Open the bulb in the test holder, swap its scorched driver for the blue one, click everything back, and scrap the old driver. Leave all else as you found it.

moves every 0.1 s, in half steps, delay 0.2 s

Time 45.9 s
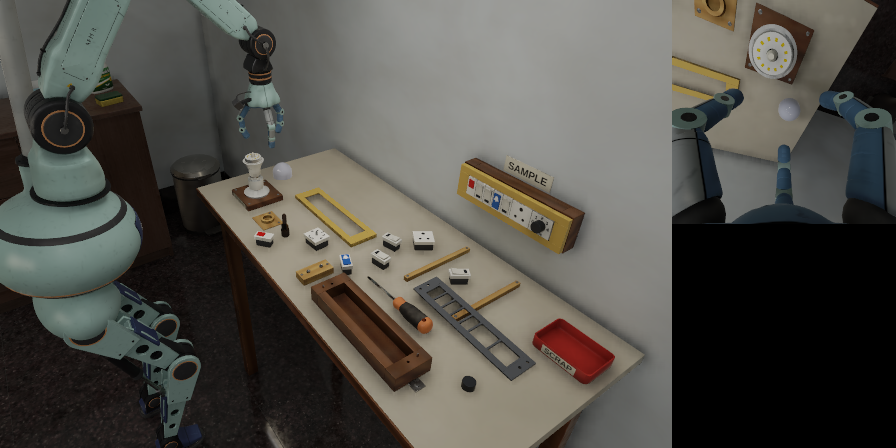C535 R451646567500600500461500592090t500443647i544526647m456526647e393527527

R526578552t500508500i497498500m503498500
R521566541t500499500i499499500m501499500
R513544527500500500500t500508498i487493497m513493497
R506524513t500504500i499499500m501499500
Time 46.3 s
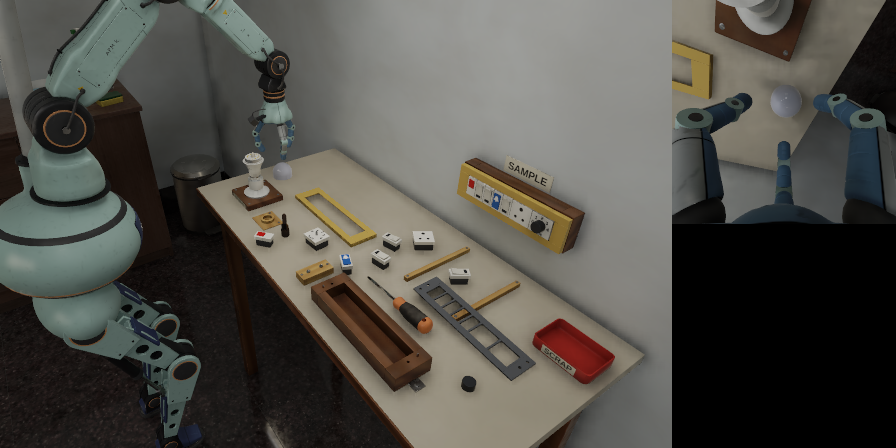C535 R457663579500600500461500592076t500452647i539523647m461522647e404541539

Rt500511498i488493497m512493497
R500500500t500500501i505503501m495503501
hold
hold
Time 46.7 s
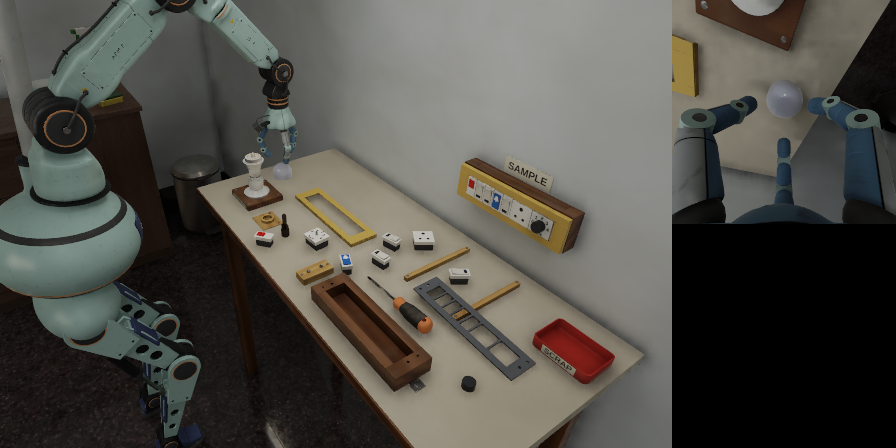C535 R458667582500600500461500592059t500459646i531518645m469518646e407546542

Rt500499500
R498512501
R498534501
R498550501
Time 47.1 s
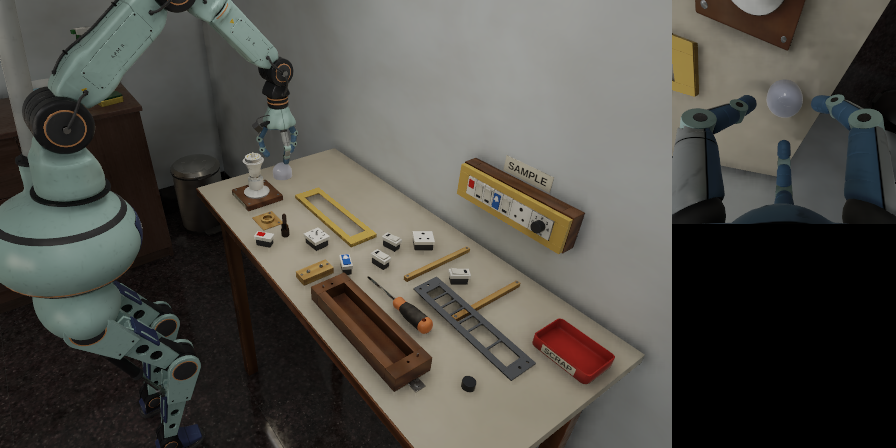C535 R458668582500600500461500592071t500456647i537522647m463522647e407546542

R500554500
R500544500
R499534498
R499520498
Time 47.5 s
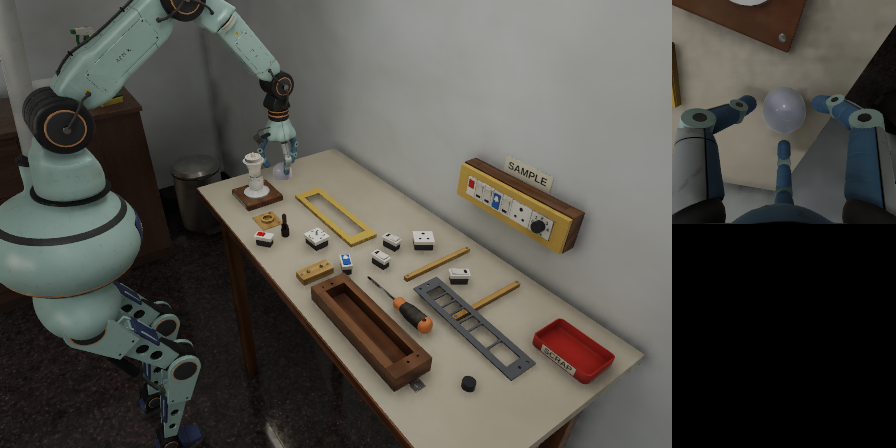C535 R458678582500600500461500592071t500456647i538522647m462522647e410551545

R500508500
hold
Rt500505500i496497500m504497500
hold
Rt500505500i496497500m504497500
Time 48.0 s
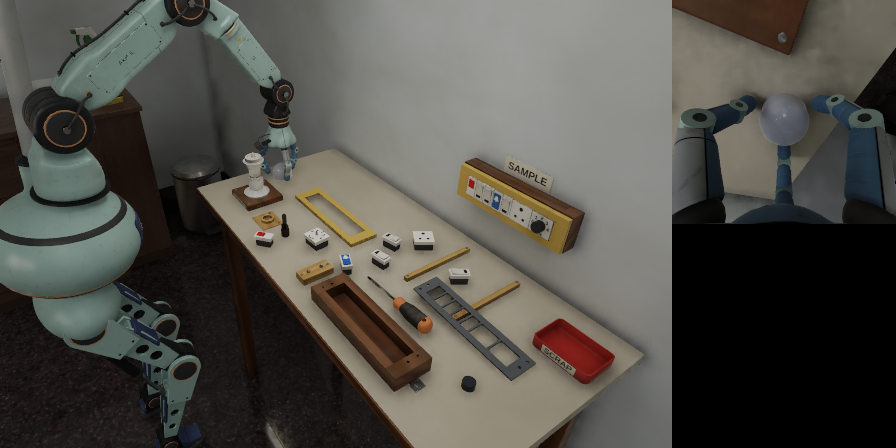C535 R458682582500600500461500592071t500456647i538522647m462522647e412554546

Rt500505500i495498500m505498500
Rt500505500i495498500m505498500
Rt500505500i495498500m505498500
Rt500505500i495497500m505497500
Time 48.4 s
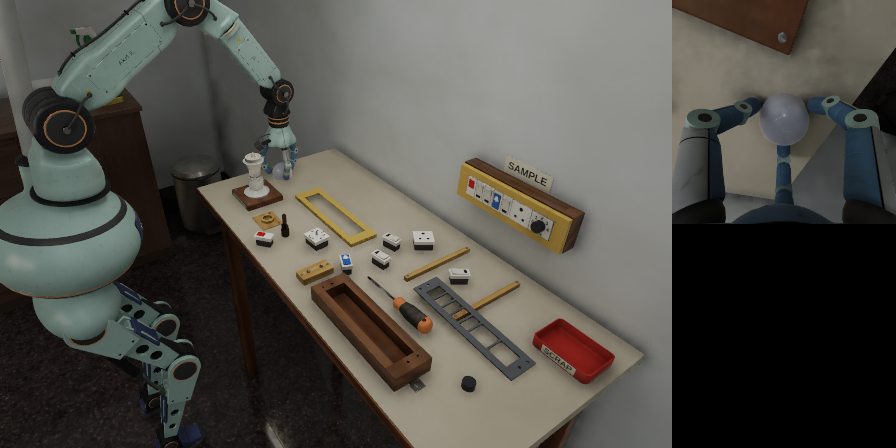C535 R458682582500600500461500592060t500462647i533519647m467519647e412554546

Rt500506499i493495498m507495498
Rt500518493i477487490m523487490
Rt500529486i465479479m535479479
Rt500532484i462478475m538478475
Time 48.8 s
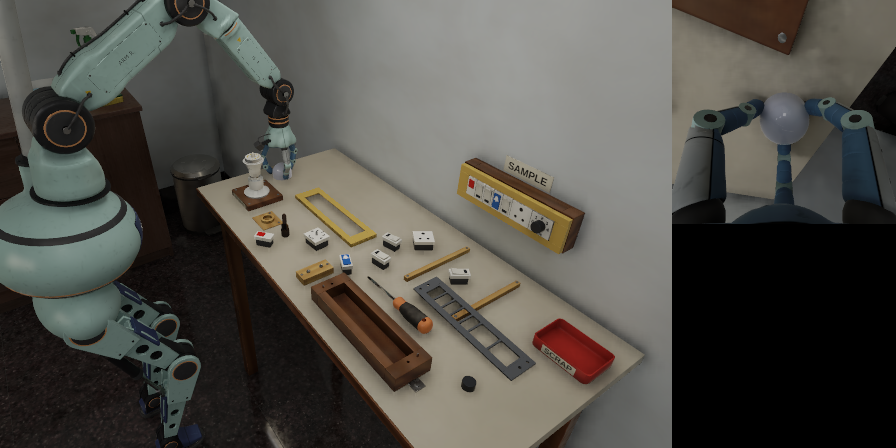C535 R458681582500600500461500592052t500466647i530517647m470517647e412554546

Rt500530485i462478476m537478476
Rt500529486i463479477m537478477
hold
Rt500528487
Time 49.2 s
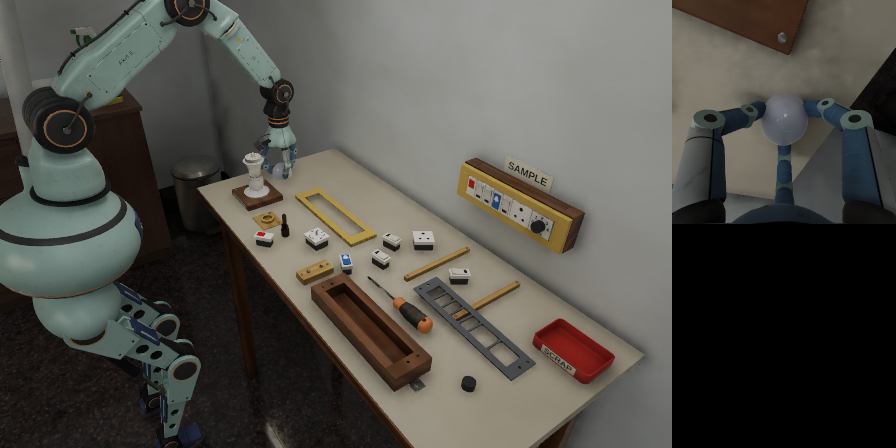C535 R458682582500600500461500592047t500470645i528516646m472517646e412554546

R500498500
R500492500
R500482500
R500470500
R499458498
R496440493
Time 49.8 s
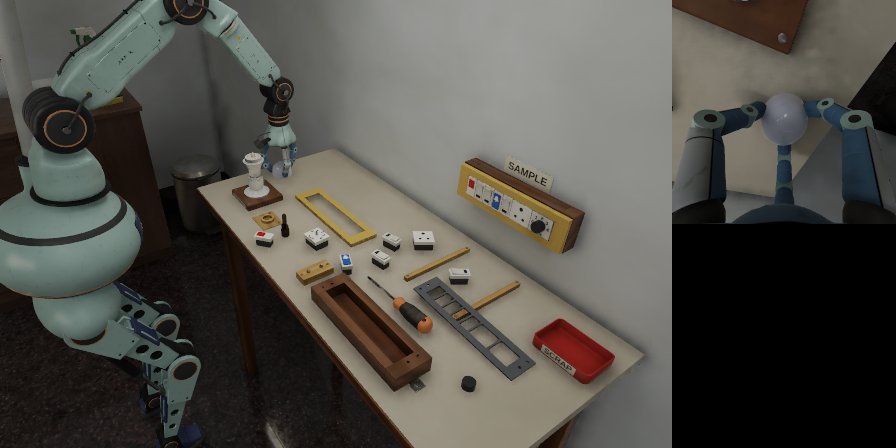C535 R458680582500600500461500592047t500470645i528516646m473516646e411553545

R494422487
R488410477
R483410466
R479416454
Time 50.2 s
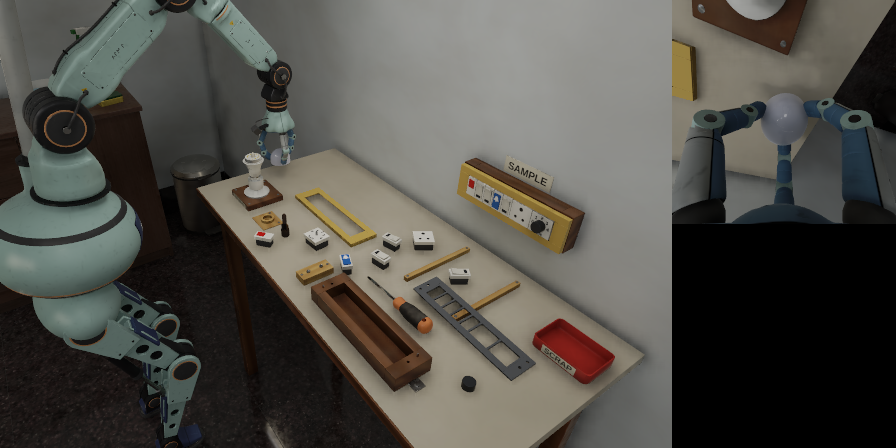C535 R457667580500600500461500592047t500470645i528516646m473516646e406544541

R474422444
R467436434
R464448424
R463468422
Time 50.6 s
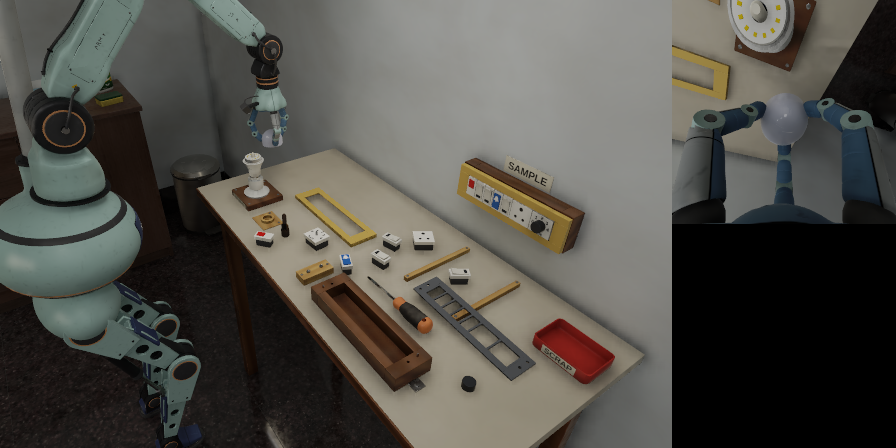C535 R452648571500600500461500592047t500470645i528516646m473516646e396531531

R464486424
R474508444
R483520466
R493516486
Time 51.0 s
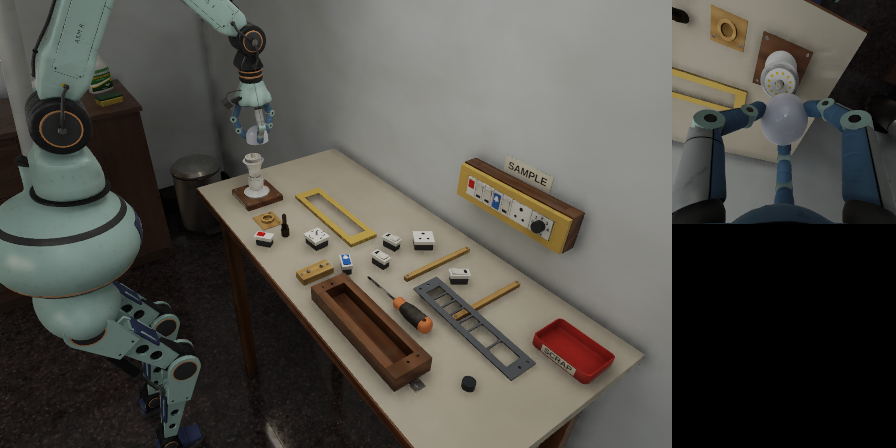C535 R444640554500600500461500592047t500470645i528516646m473516646e386522521

R498506496
hold
hold
R500510500
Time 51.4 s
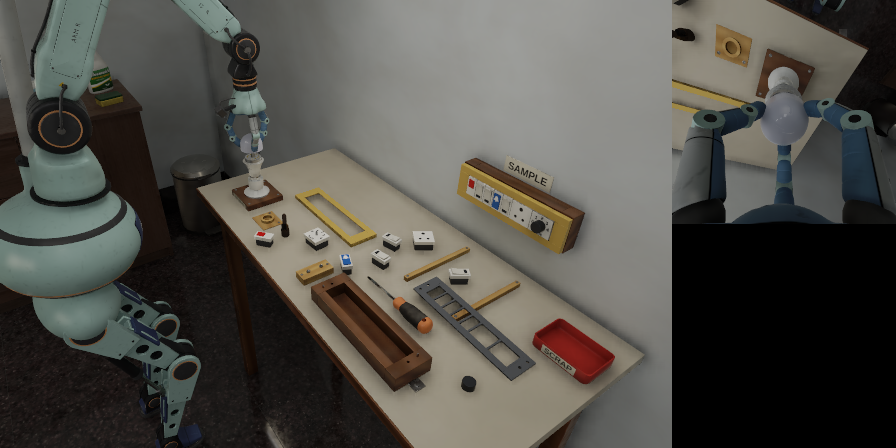C535 R442643549500600500461500592048t500469645i528516646m472517646e386521519

R502520499
R503528501
R501528502
R500526500
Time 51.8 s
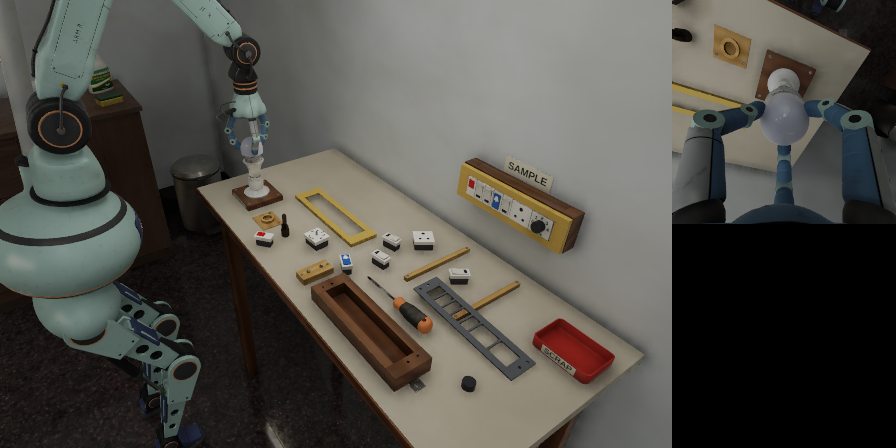C535 R442646549500600500461500592049t500469645i528517646m472517646e387522520

R500520500
R499516498
R499516498
R500518500
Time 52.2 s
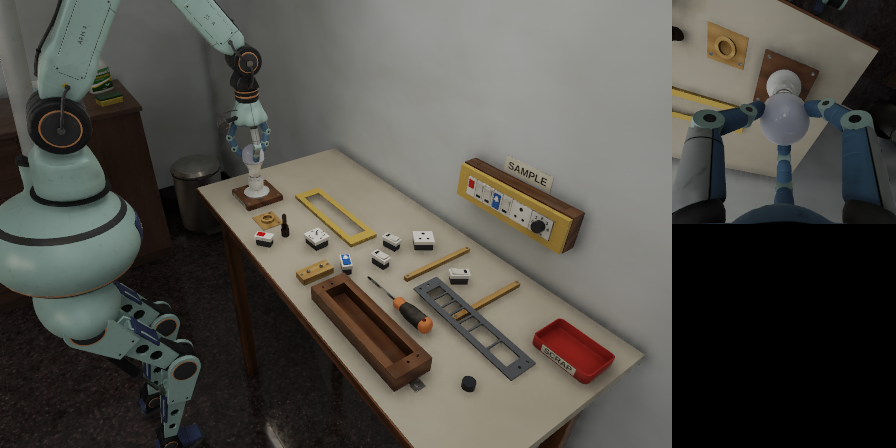C535 R442651550500600500461500592049t500468646i528517646m472517646e390524522

R500524500
R500528500
R500532500
R500532500
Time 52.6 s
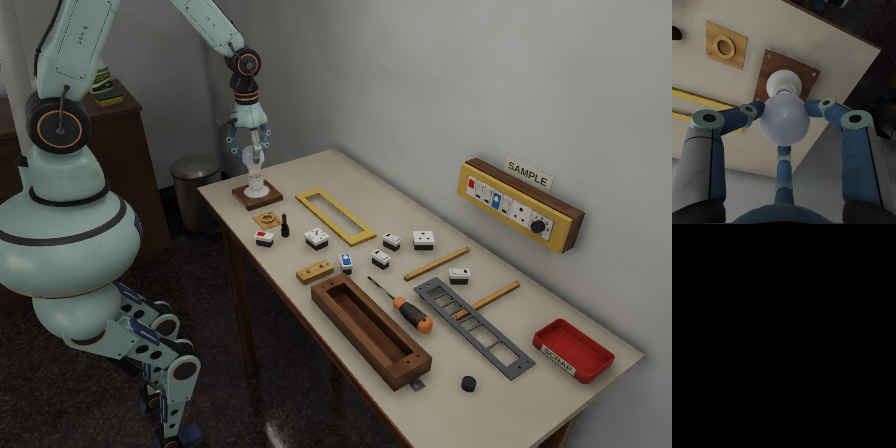C535 R442652550500600500461500592049t500468645i529517645m472517646e391525522

hold
hold
R500516500
R500504500
R500500500
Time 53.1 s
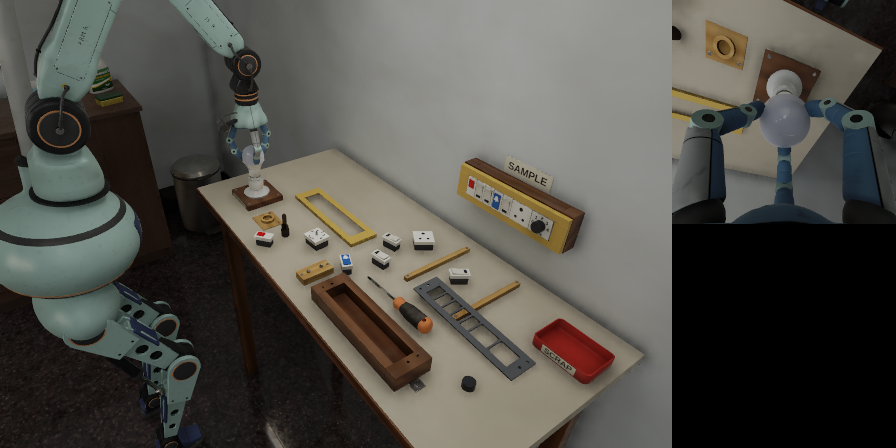C535 R442652550500600500461500592050t500468645i529517645m472517645e391525522

R500496500
R500494500
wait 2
R499498498
R499500498t500523491i471483485m529483485
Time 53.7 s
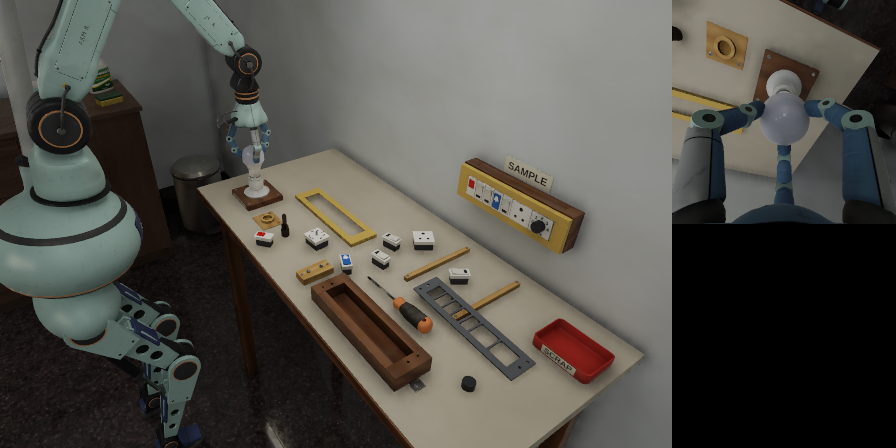C535 R442652550500600500461500592049t500468645i529517645m472517646e390524522

Rt500508498i489494497m511494497
R500500500t500499500i501500500m499500500
Rt500497500i502501500m498501500
Rt500495500i504502500m496502500
Rt500491500i508504500m492504500
Rm492504500
Rt500495501i505503501m495503501
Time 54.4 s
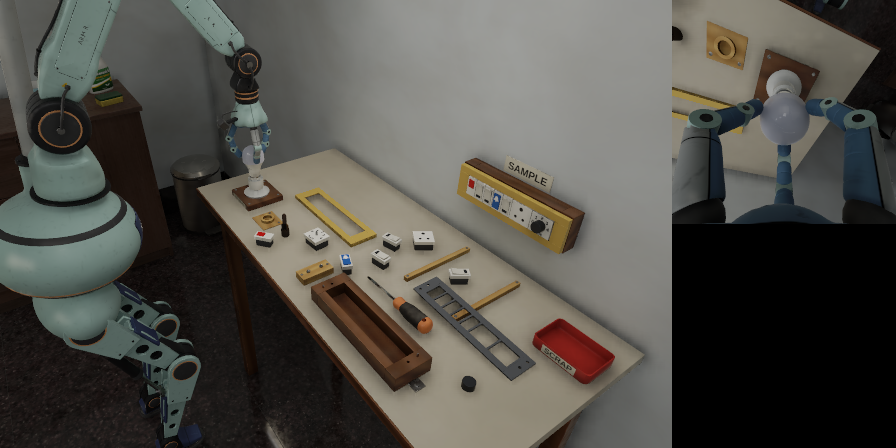C535 R442651550500600500461500592056t500464646i531518646m469518646e391524522

hold
hold
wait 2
R500484500
R499466498
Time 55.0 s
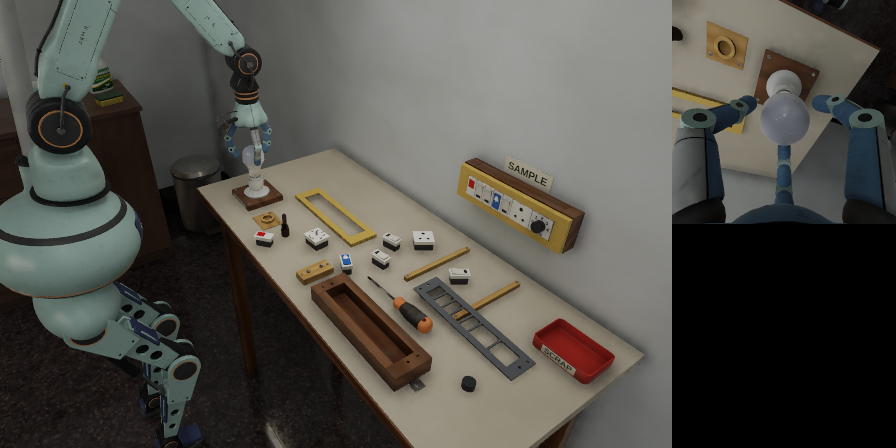C535 R442652550500600500461500592072t500457647i538522647m462522647e391524522

R503450492
R509444482t500506500i495497500m506497500
R523458457t500512500i490494500m511494500
R534484434t500512500i489494500m511493500
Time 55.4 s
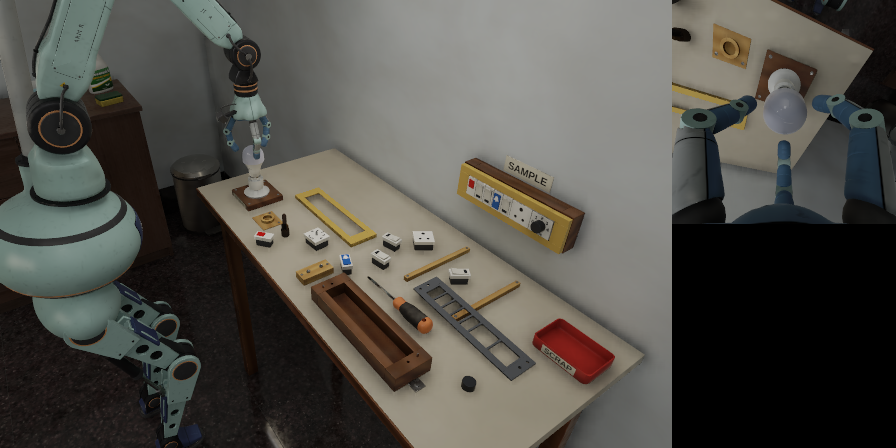C535 R443645549500600500461500592072t500457647i538522647m462522647e387522520

R540508419t500512500i489494500m511493500
R544526418500500500500t500511500i489493500m510494500
R544538418t500508497i490494496m511494496
R540544419t500504500i496497500m505497500
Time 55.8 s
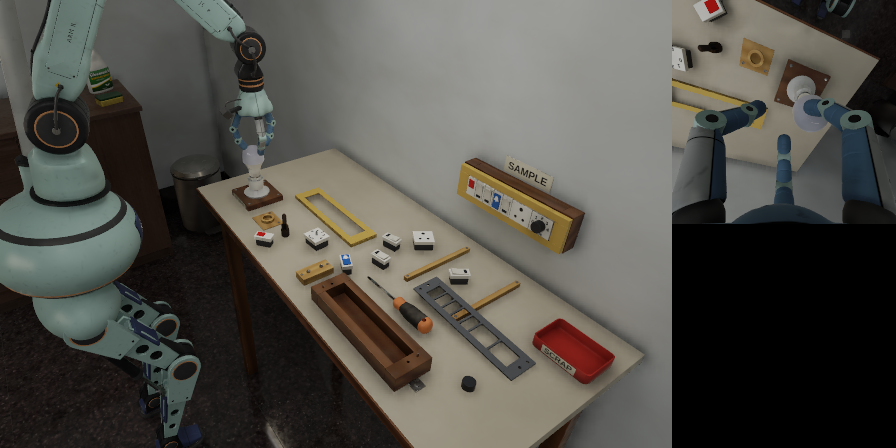C535 R449640536500600500461500592047t500470647i528516647m473516647e387521515

R539546422t500508497i490494496m510494495
R538548425t500517493i480489490m520488489
R536552428t500503499i496498498m505497498
R533550436t500493503i507504504m492505504
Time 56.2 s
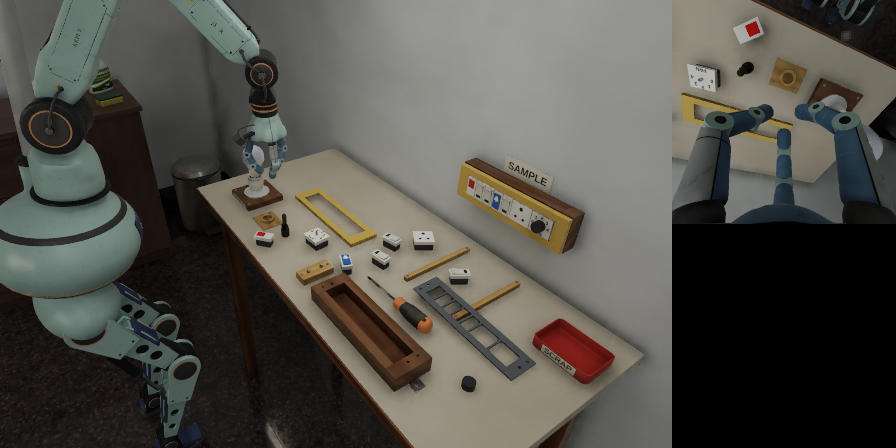C535 R458649518499600500461499592026t500479646i519511646m482510646e397525511

R525544452m487508507
R516532470
R505518484
R502506495
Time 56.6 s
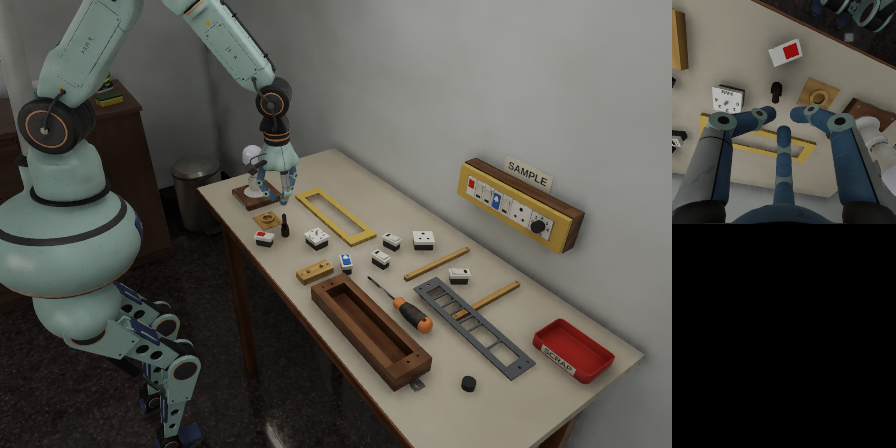C535 R465660504499600500461499592023t500479646i517510646m484509645e407532506

hold
hold
R501520502
R499540503
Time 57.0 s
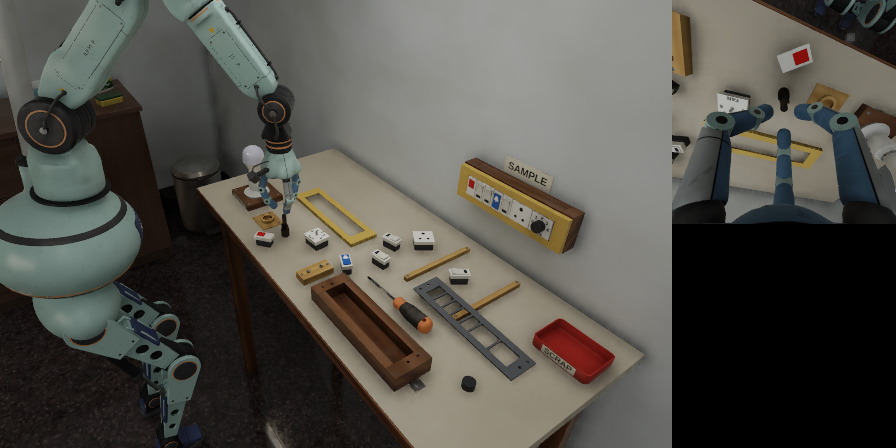C535 R466663502499600500461500592028t500477646i519511647m481511647e409534505

R500542500
R500532500
R500516500
hold
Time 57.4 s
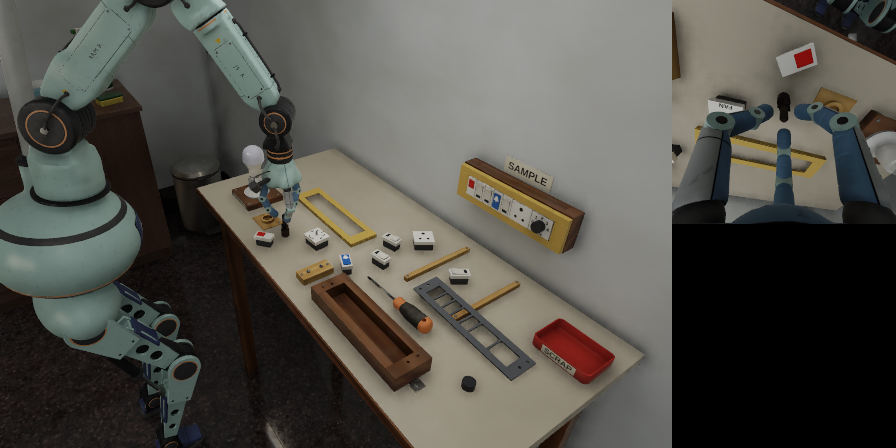C535 R466670502499600500461500592029t500477646i519511647m481511647e413537505

hold
Rt500504500i495497500m504498500
hold
Rt500504500m504497500
Rt500504500i495497500m504497500
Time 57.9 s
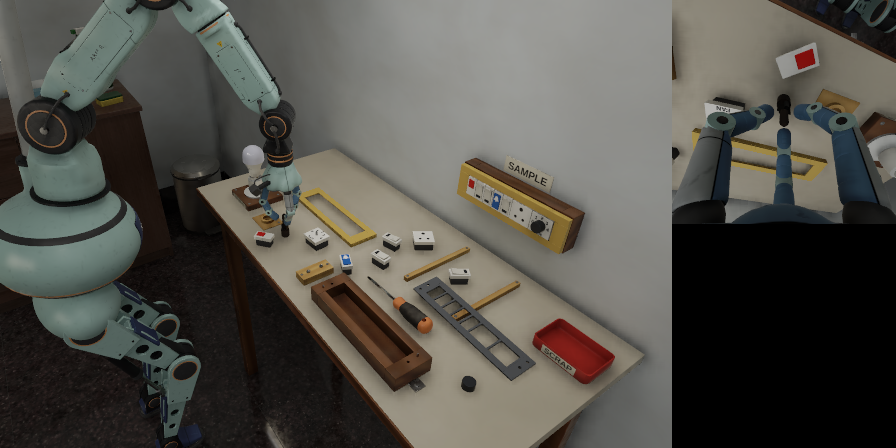C535 R466671502499600500461500592025t500479646i518510647m482510647e414538505

Rt500504500i495497500m504497500
Rt500504500i495497500m505498500
Rt500504501i495497500m505498500
Rt500504501i495497500m505498500
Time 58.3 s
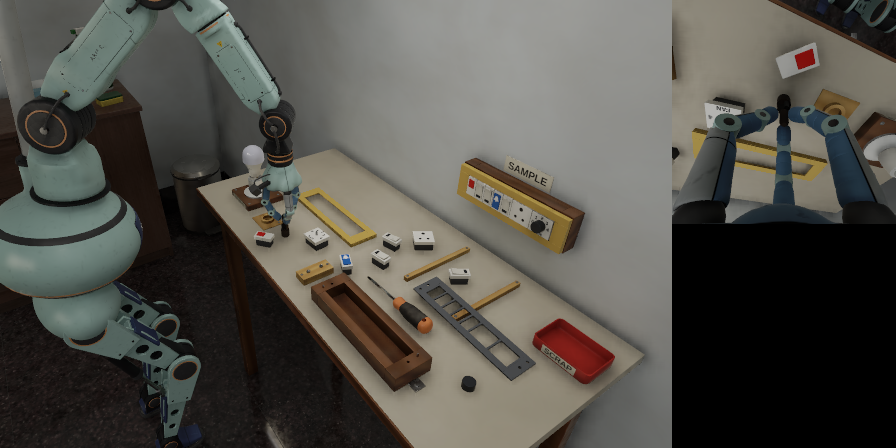C535 R466671502500600500461500592013t500484646i512507647m487507647e414538505

Rt500505500m505497500
Rt500505497i493496496m506496496
Rt500512493i483490488m516490489
Rt500519487i474485479m524486480
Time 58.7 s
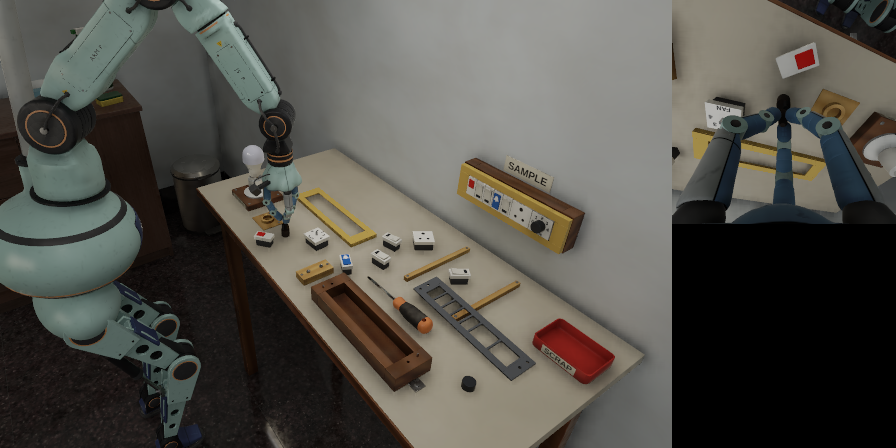C535 R466671502500600500461500592007t500487648i509505648m490506648e414538505

Rt500521487i474485479m525485480
Rm525486481
Rt500520488m524486481
hold
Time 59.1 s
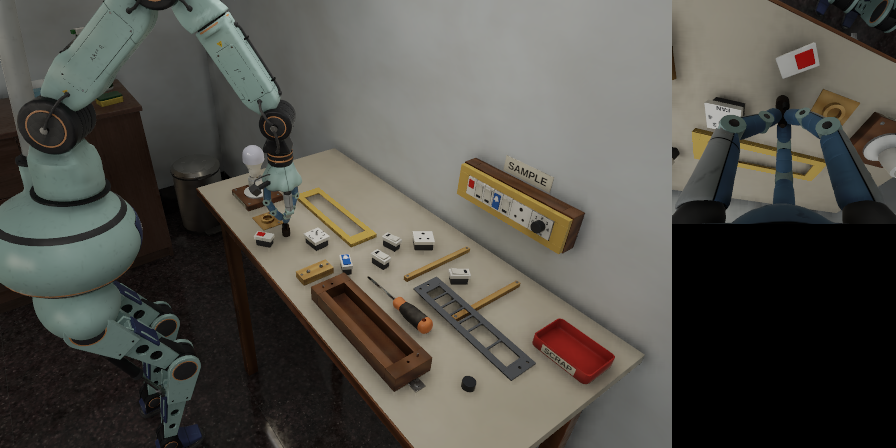C535 R466671502499600500461500592004t500488646i508504647m491505646e414538505

hold
R500492500
R501480502
R504470512
R508462525
R516452550
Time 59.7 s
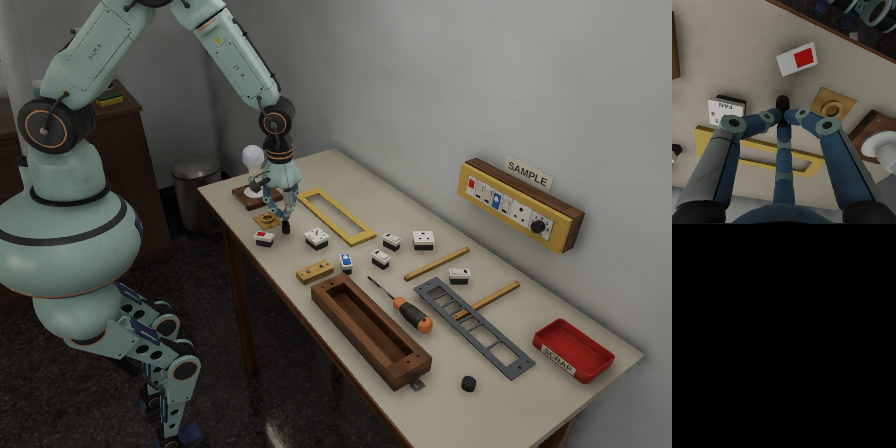C535 R466668503500600500461500592004t500488646i508504647m491505646e413537505

R523448573
R528446587
R529450588
R531450592
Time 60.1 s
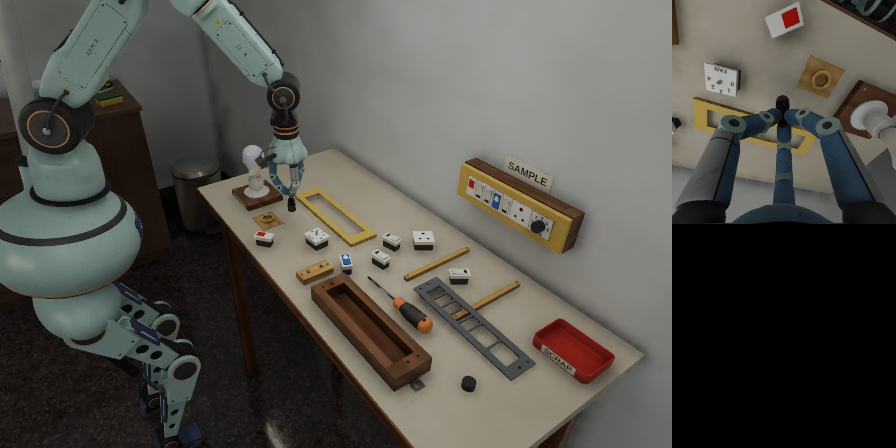C535 R470658515500600499461500592004t500488646i508504647m491505646e409534510

R532452594
R531454592
R527460585
R523468569
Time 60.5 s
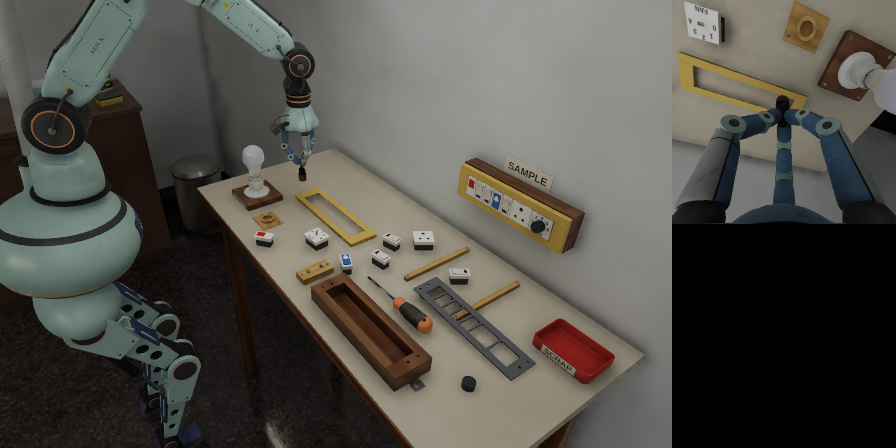C535 R477647535500600499461501592004t500488646i508504647m491505646e407534517

R516476550
R508488525
hold
hold
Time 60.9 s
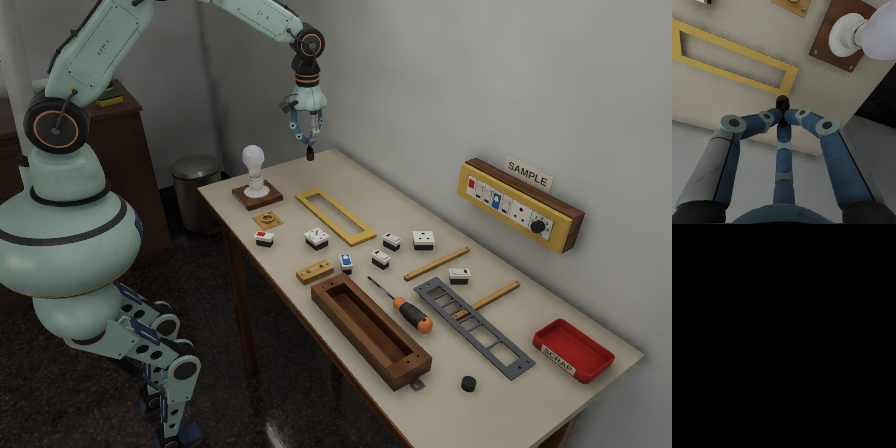C535 R481640549500600499461501592004t500488646i508504647m491505646e409537523

hold
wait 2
B500499500
B500497500
B500494500
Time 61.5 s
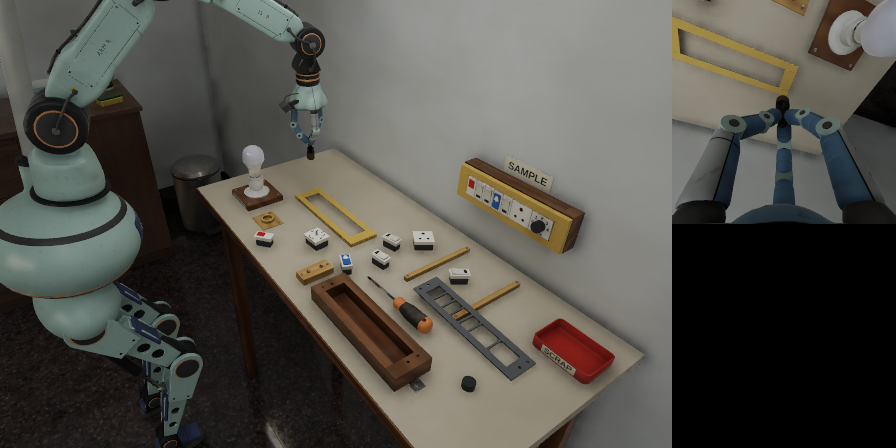C535 R481640549500600500461500592004t500488646i508504647m491505646e409537523

R502500499 B500493500
B500491500
B500489500
B500488500
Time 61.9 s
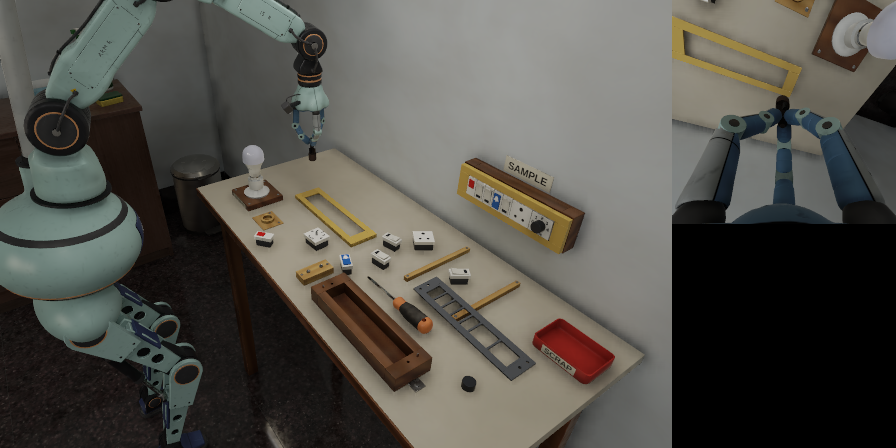C535 R483640547500600500461500592004t500488646i508504647m491505646e410537521

B500486500
B500485500
B500483500
B500481500
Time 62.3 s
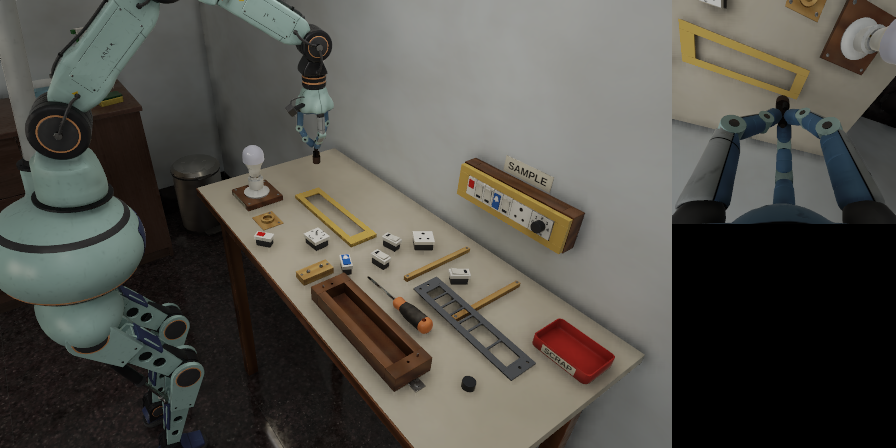C535 R486640542500600500461500592004t500488646i508504647m491505646e413537517

B500479500
B500478500
B500477500
Ri476484480m523486482 B500475500
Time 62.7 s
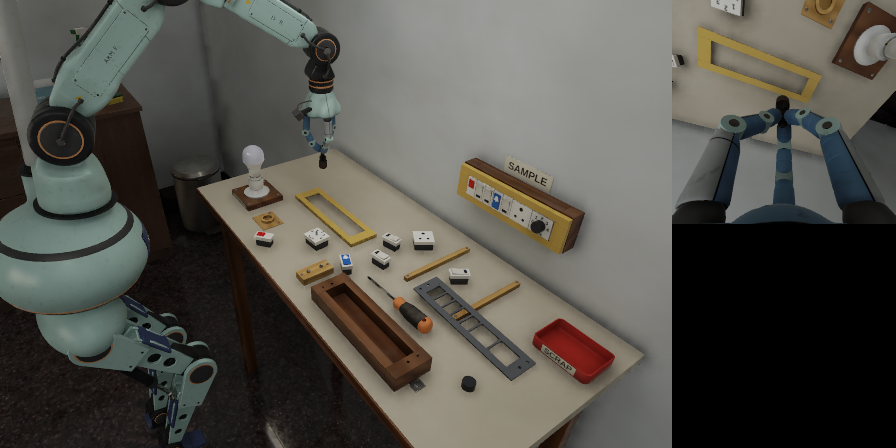C535 R491640535500600500461500592004t500488646i508504647m491505646e417537510

B500474500
B500473500
B500471500
B500470500
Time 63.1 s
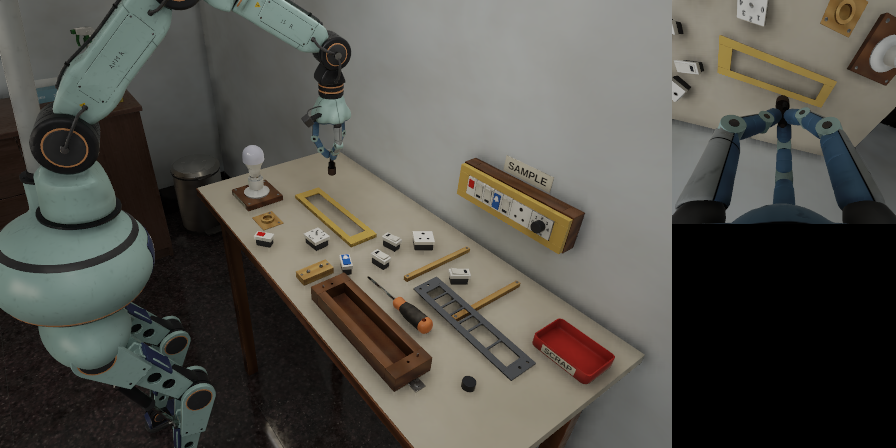C535 R497640526500600500461500592004t500488646i508504647m491505646e423537501

B499468500
B499468500
B500467500
B500466500
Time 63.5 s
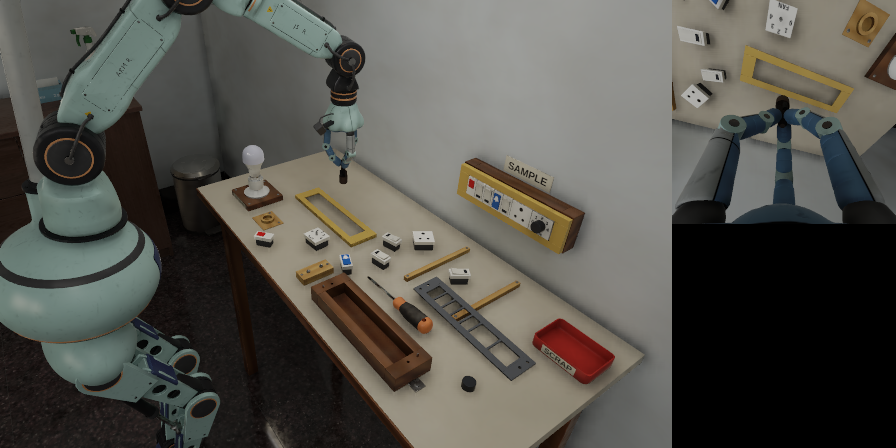C535 R504640514500600500461500592004t500488646i508504647m491505646e430537490

B500465500
B500464500
B500463500
B500462500
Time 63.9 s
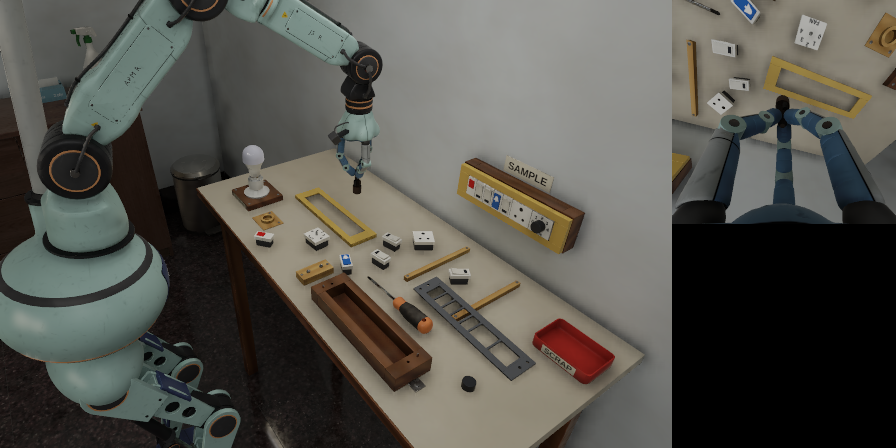C535 R512640502500600500461500592004t500488646i508504647m491505646e438537477

B500461500
B500461500
B500461500
B500461499
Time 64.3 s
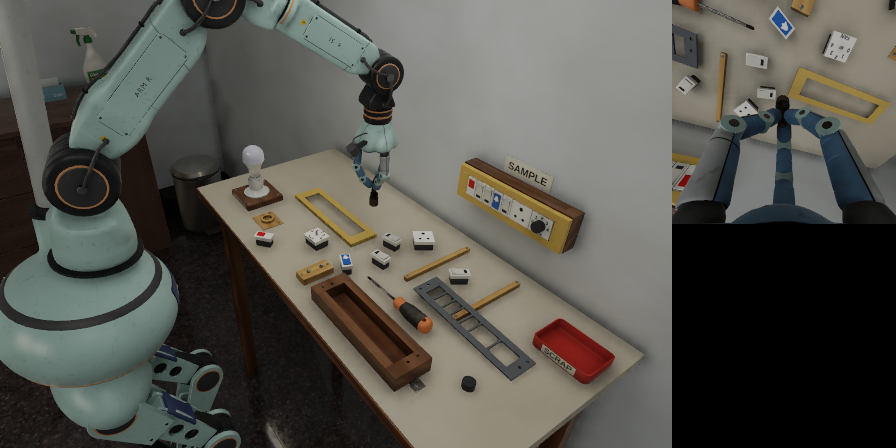C535 R521640487500600500461500592004t500488646i508504647m491505646e447537463

B500459499
B500459500
B500460500
B500459500
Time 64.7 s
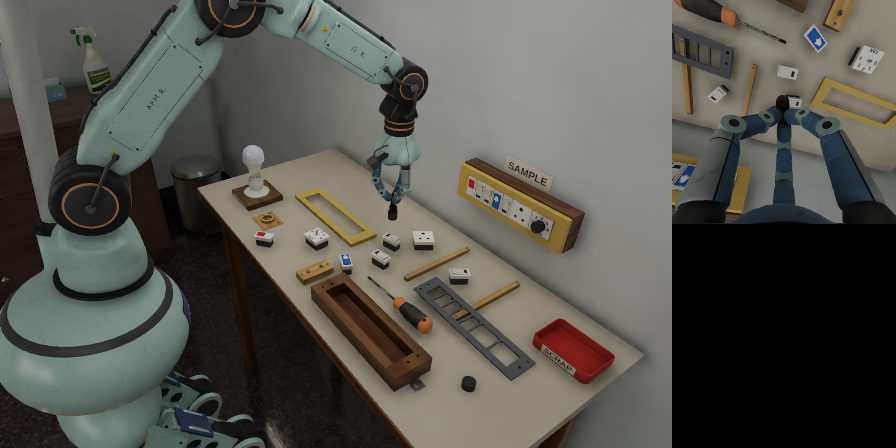C535 R531640472500600500461500592004t500488646i508504646m491505646e457537448

B500459500
B500460500
R500500500 B500460500
B500460500
